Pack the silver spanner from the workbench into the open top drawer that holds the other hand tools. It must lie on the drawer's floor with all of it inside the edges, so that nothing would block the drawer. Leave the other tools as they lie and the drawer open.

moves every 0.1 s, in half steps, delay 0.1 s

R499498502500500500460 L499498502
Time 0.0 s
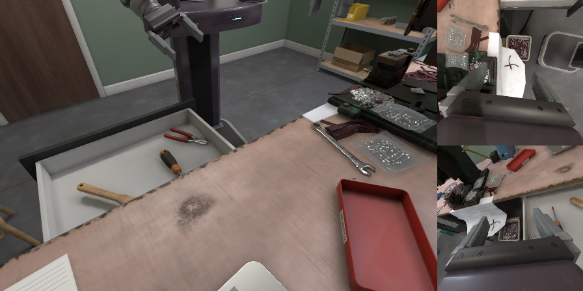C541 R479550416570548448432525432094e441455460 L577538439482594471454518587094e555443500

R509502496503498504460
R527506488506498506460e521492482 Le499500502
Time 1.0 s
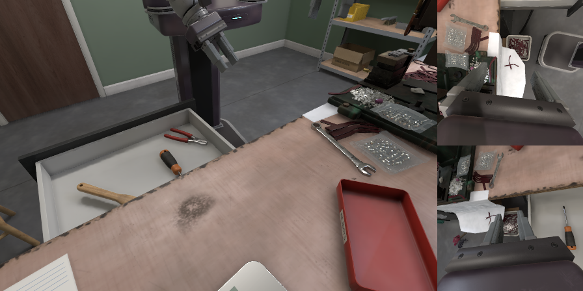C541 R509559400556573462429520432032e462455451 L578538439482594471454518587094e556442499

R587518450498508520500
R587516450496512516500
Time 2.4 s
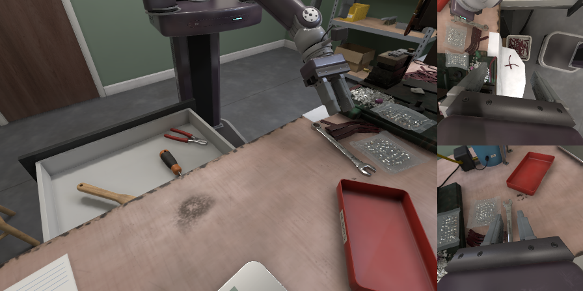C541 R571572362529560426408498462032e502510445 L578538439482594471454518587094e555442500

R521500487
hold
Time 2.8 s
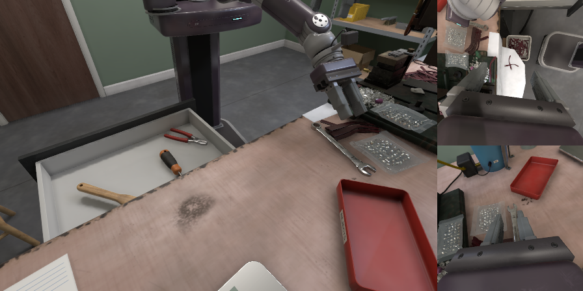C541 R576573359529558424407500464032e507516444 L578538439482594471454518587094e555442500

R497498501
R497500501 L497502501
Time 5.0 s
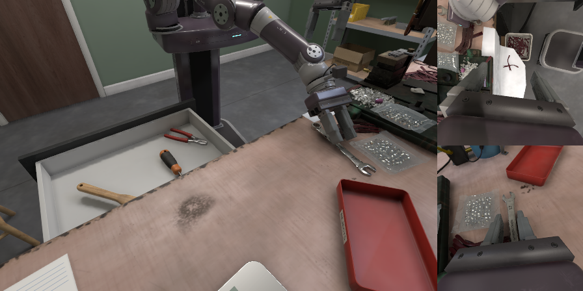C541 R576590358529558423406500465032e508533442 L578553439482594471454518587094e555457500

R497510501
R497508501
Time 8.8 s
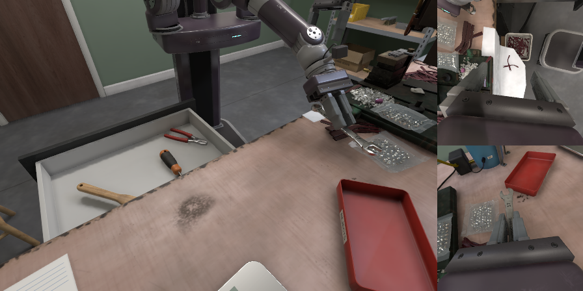C541 R572579358529557423406500465017e505519443 L578553439482594471454518587094e555458500

R406492505499484511500
R394492505499484511500
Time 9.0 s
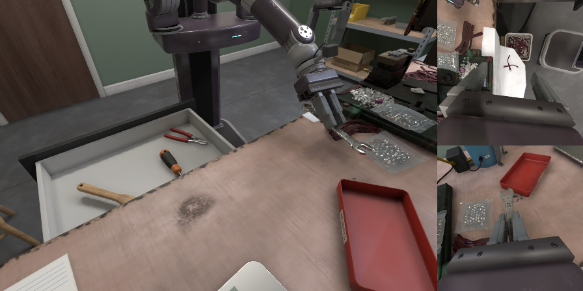C541 R564578358530557424408497461017e500514443 L578553439481594471454518587094e555458500

R390494505500484512500
R389496506500484512500
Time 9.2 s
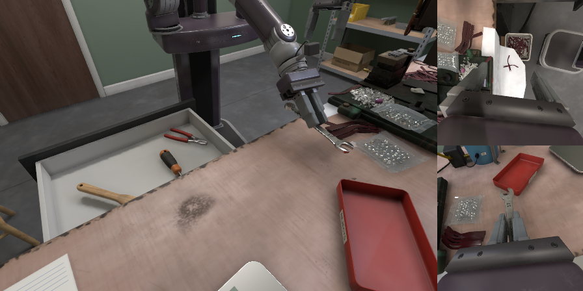C541 R554577358533558426411493455017e492510445 L578553439481594471454518587094e555458500

R389498506500482512500
R390498505501482510500
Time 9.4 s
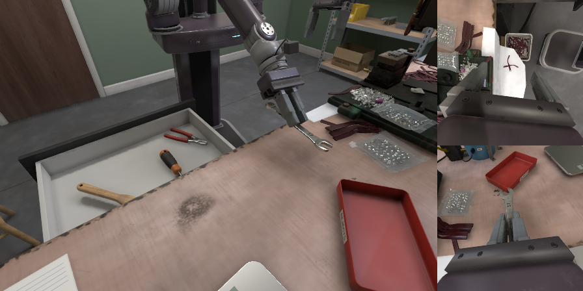C541 R542577359535560428414489450017e483507447 L578553439481594471454518587094e555458500

R390500505504482509500
R390502505505484507500
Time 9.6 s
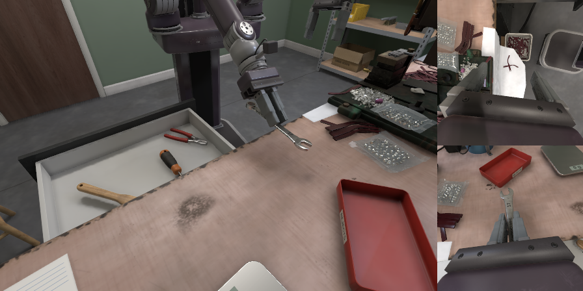C541 R531577359538561430418487444017e475505449 L578553439481594471454518587094e555458500

R389504506503484506500e439490511
R389506506504482505500e444482501 Le499500497
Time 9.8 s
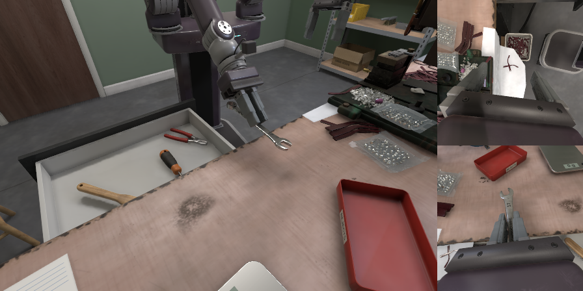C541 R520577360540563434422486439017e468504450 L578553439481594471454518587094e555458500

R390508505505482503500e450476488 Le500500500
R392510504504482500500e452474480 Le499500502
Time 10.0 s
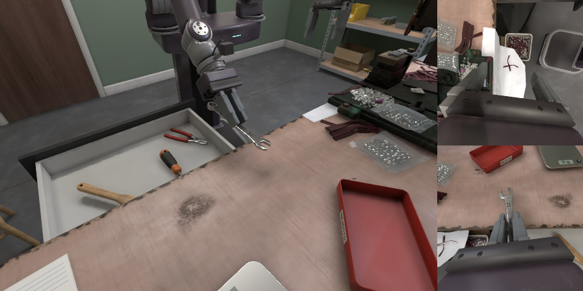C541 R508578360543565438427485434017e462503451 L578553439481594471454518587094e555458500

R392510504503484499500e450474470 Le502502501
R391510506504484497500e449478464 Le501502498
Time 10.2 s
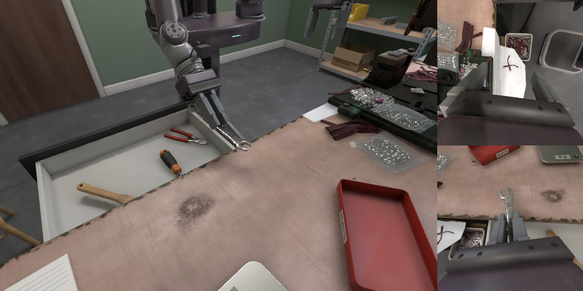C541 R497579361548566442431487429017e457500449 L578553439482594471454518587094e555458500

R393512507505484496500e442494468
R393516507504484493500e439510470
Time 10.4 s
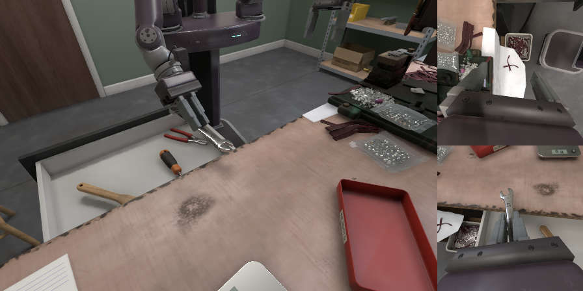C541 R486580361552566446435488425017e451497446 L578553439481594471454518587094e555458500

R394516505502484492500
R394516505503484490500
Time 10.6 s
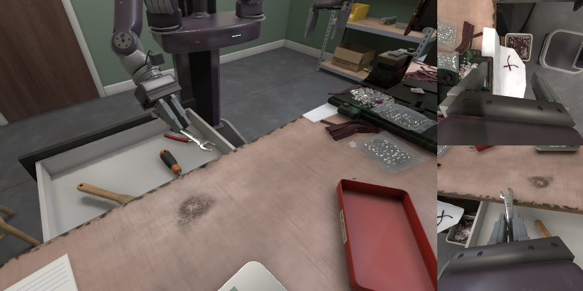C541 R475582362556566450440491421017e445498443 L578553439482594471454518587094e555458500

R396518506501486489500
R400528506500488488500
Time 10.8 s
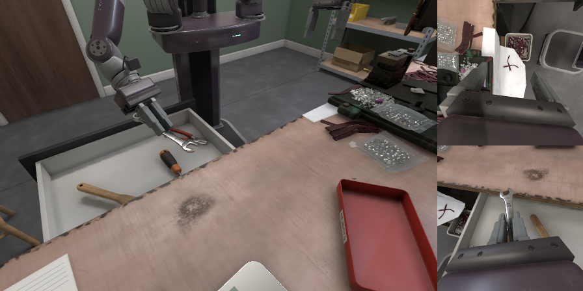C541 R464584362562564454445494417017e438501440 L577553439482594471454518587094e555458500

R409542506500490488500
R431562505500492491500
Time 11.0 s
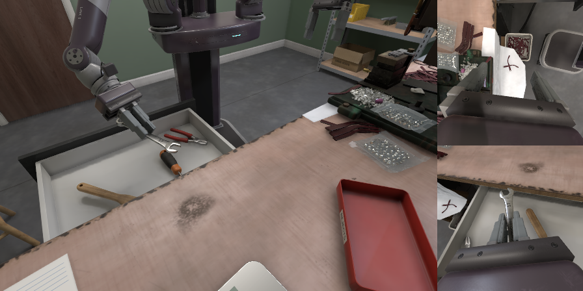C541 R453586363567561457448497414017e431506437 L577553439482594471454518587094e555458500

R455578502501496494500
R479586500499498497500
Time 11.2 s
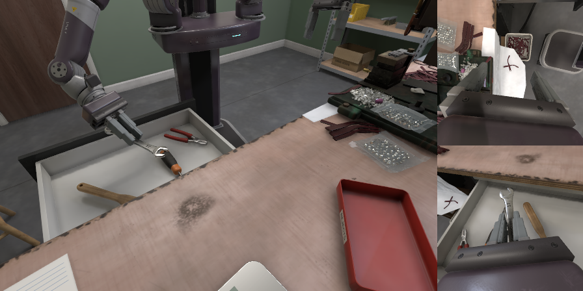C541 R445593363571558460451499413017e424513434 L577553439482594471454518587094e555458500

R493588501
R501586503
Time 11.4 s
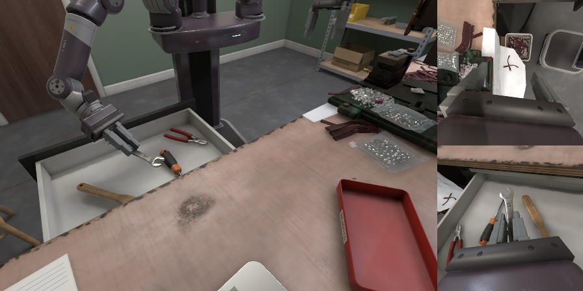C541 R442602363572557461452500412017e421522432 L577553439482594471454518587094e555458500

R502582501
R502574501
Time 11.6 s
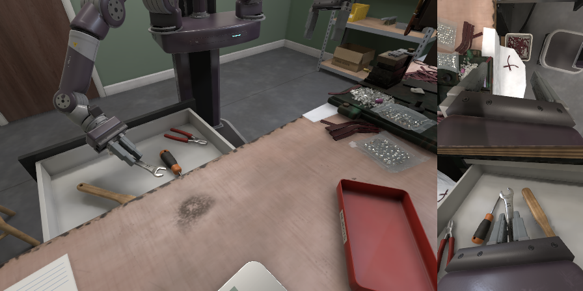C541 R442609363572557461453500412017e421530430 L577553439482594471454518587094e555458500

R502566501
R503550499
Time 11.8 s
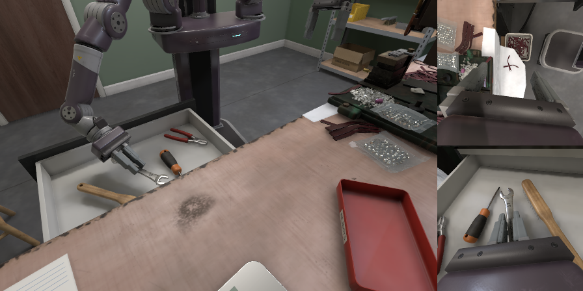C541 R442620363572557461453500412017e420537430 L577553439482594471454518587094e555458500

R503532499
R502514501
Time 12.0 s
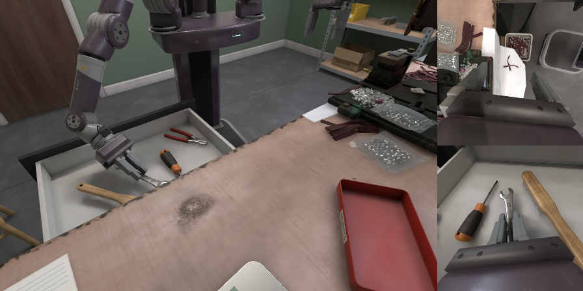C541 R442626363572557461453500412017e420543429 L577553439482594471454518587094e555458500

hold
hold
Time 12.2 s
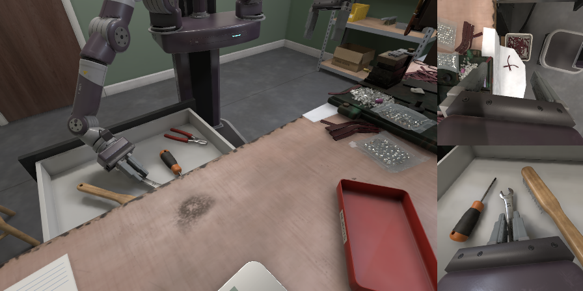C541 R442628363572557461452500412017e420545429 L577553439482594471454518587094e555458500

hold
hold
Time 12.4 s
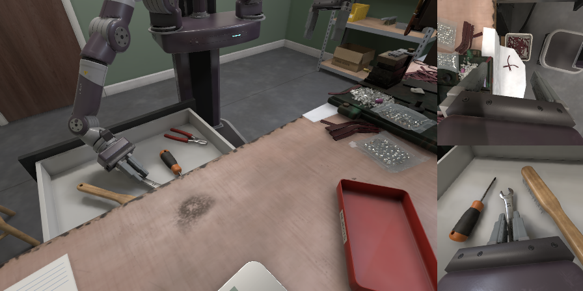C541 R442628363572558461452500412017e420544429 L577553439482594471454518587094e555458500

hold
R502496501
hold
R502496501
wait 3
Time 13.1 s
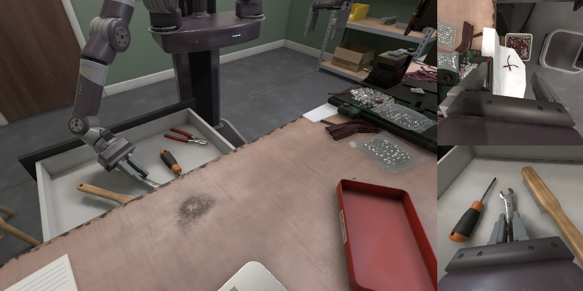C541 R443628363572558461452500412017e420544429 L577553439482594471454518587094e555458500

R502500501
R502502501
R501506503
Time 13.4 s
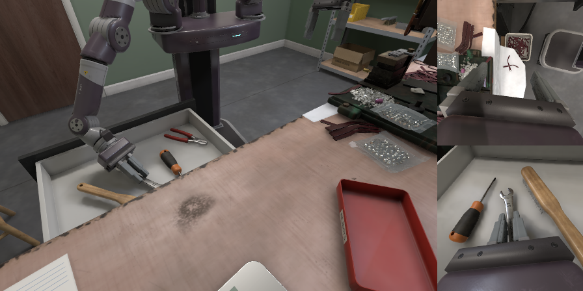C541 R443628363572558461452500412017e420545429 L577553439482594471454518587094e555458500

R501508503
R501510503
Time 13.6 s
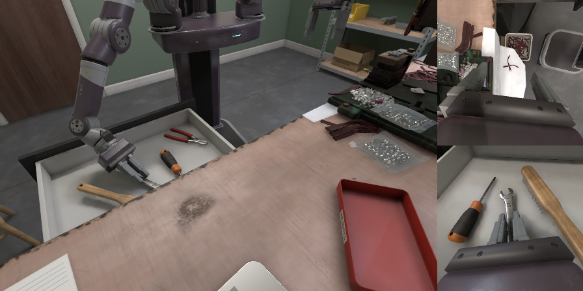C541 R443629363572558461452500412017e420545429 L577553439482594471454518587094e555458500

R499508502
R499508502
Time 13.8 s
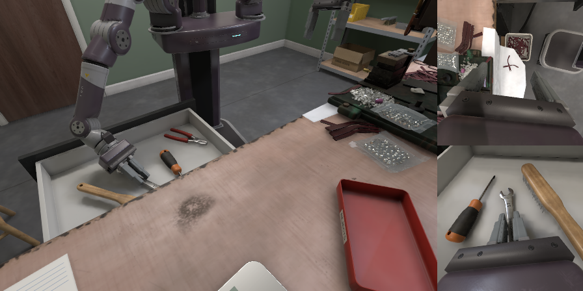C541 R443631363572558461452500412017e420547429 L577553439482594471454518587094e555458500

R499508502
R501510503
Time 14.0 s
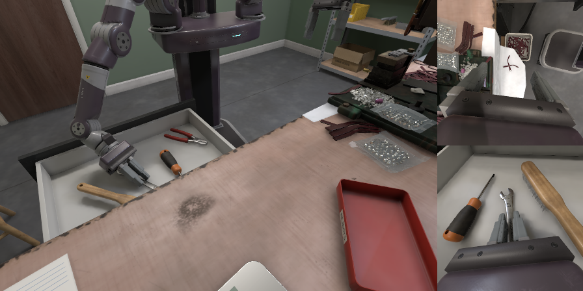C541 R442632363572557461452500412017e420548429 L577553439482594471454518587094e555458500

R501498503
hold
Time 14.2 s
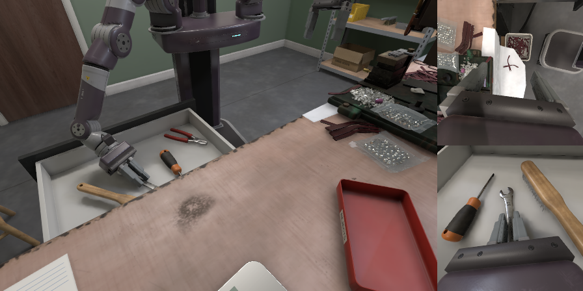C541 R442632363572557460452500412017e420549429 L577553439482594471454518587094e555458500

hold
hold
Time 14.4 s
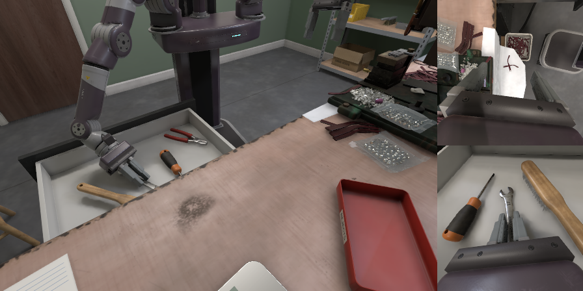C541 R442632363572557461452500412017e420548429 L577553439482594471454518587094e555458500

hold
hold
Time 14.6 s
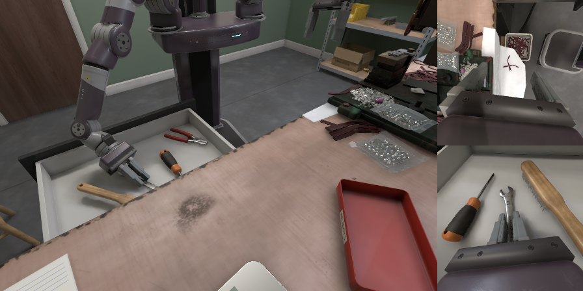C541 R442632363572557461452500412017e420548429 L577553439482594471454518587094e555458500

R502498501500500500540
R502498501500500500540
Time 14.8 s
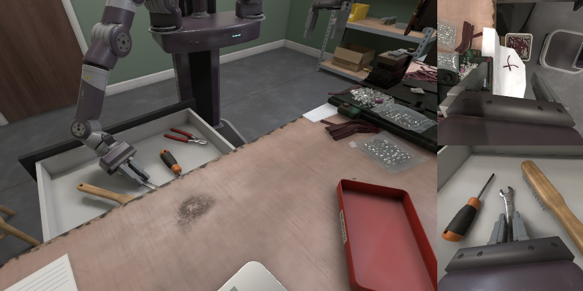C541 R442632363572557461452500412017e420548429 L577553439482594471454518587094e555458500

R501498503500500500528
hold
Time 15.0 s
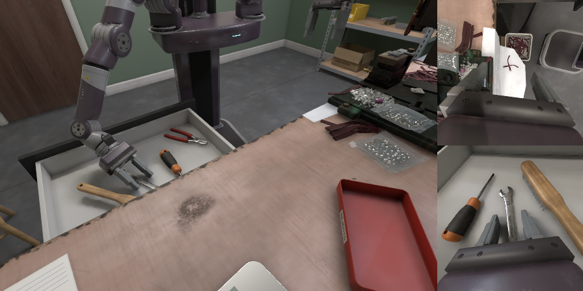C541 R442632363572557461452500412057e420548429 L577553439482594471454518587094e555458500

R501496503
R501476503
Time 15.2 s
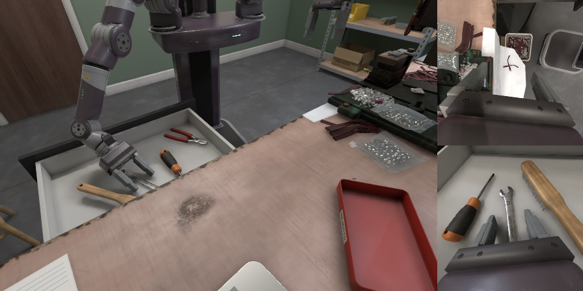C541 R442632363572557461452500412060e420548429 L577553439482594471454518587094e555458500

R499452502
R492424507
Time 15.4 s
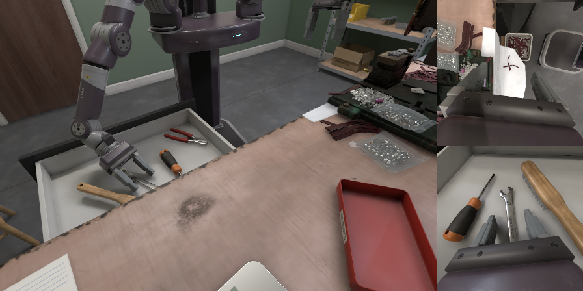C541 R443631363572557461452500412060e420546429 L577553439482594471454518587094e555458500

R482404513
R469394519
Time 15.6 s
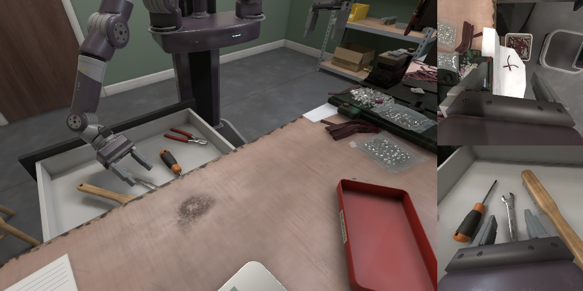C541 R442623364572557460452500412060e420539430 L577553439482594471454518587094e555458500

R458398527
R456410526
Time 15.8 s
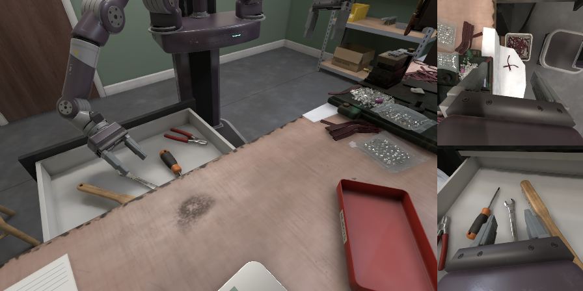C541 R439613365571558460451499413060e419530432 L577553439482594471454518587094e555458500

R462424522
R472444517
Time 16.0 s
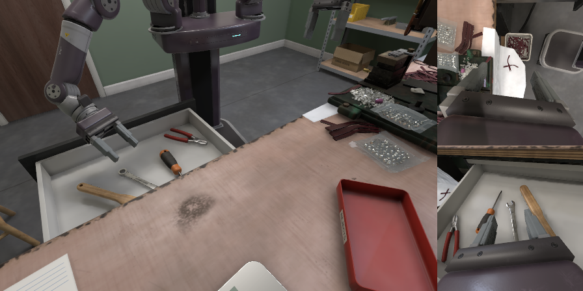C541 R434603368571557460451499413060e417522434 L577553439482594471454518587094e555458500

R481460513
R491478509
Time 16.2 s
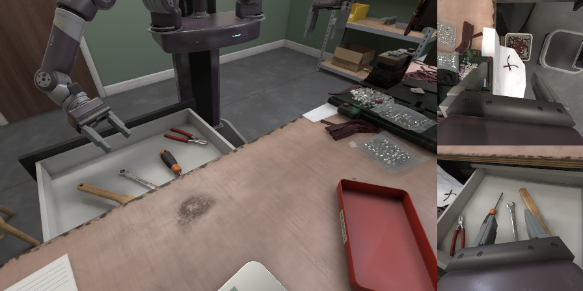C541 R431597370571557460451500413060e416517436 L577553439482594471454518587094e555458500

hold
hold
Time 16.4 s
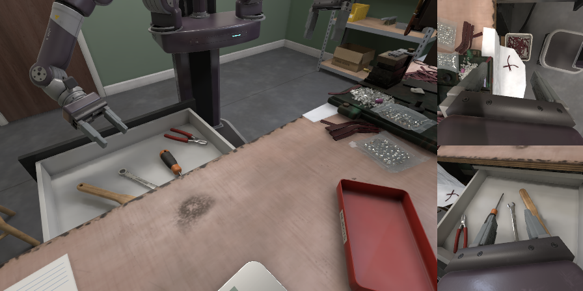C541 R430594370572557460452500412060e415515437 L577553439482594471454518587094e555458500

hold
hold
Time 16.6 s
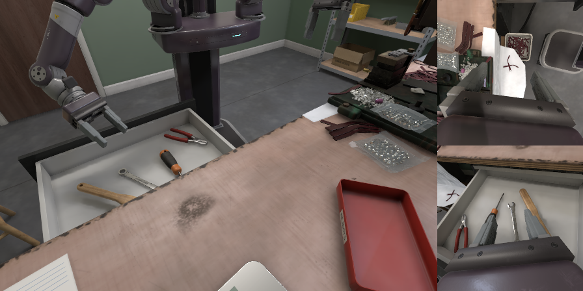C541 R430594370572557461452500412060e415515437 L577553439482594471454518587094e555458500

hold
hold
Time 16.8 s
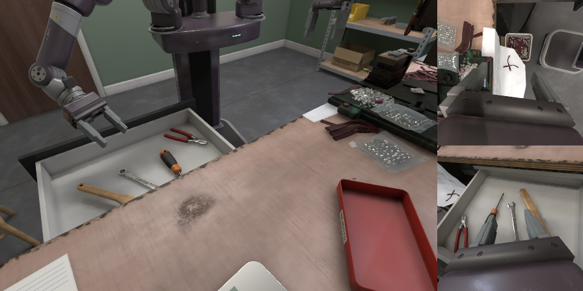C541 R429594370572557461452500412060e415515437 L577553439482594471454518587094e555458500

R501498503
hold
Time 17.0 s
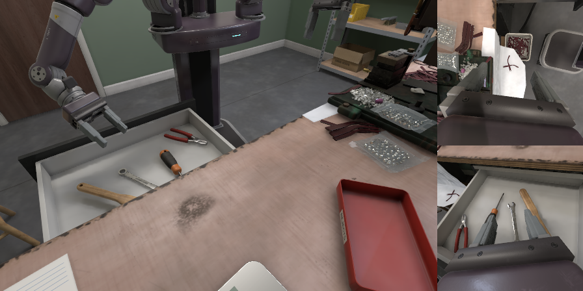C541 R429594370572557461452500412060e415515437 L577553439482594471454518587094e555458500

hold
hold
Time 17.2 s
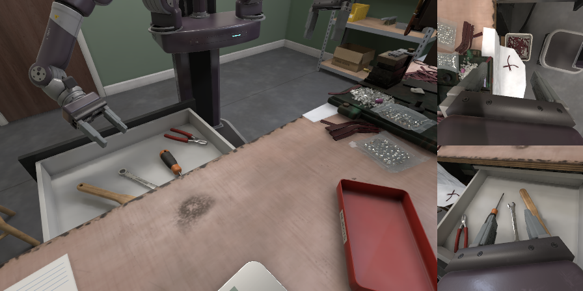C541 R429594370572557461452500412060e415515437 L577553439482594471454518587094e555458500

done
